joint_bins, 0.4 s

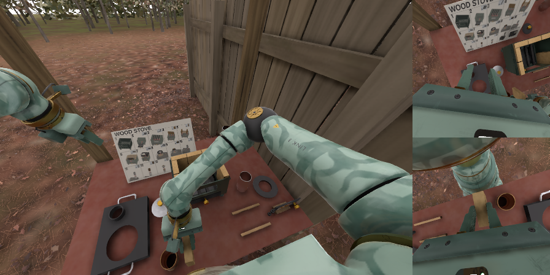R joints 86 5 -121 105 119 -67 -66, 221 9 178, -42 2 -91, 7 100 -1, 25. L joints 87 50 -72 101 113 -102 53, 531 230 424, 30 -17 -94, -48 -88 1, 36. Torso joints 408. Base. Head -17 43. Camera 123 -24 731, 70 -22 -68, -30 -96 0

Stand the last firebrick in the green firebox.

172 147 149 162 165 120 152 1 128 128 128 128 128 128 128 83 127 128 128 128 128 128
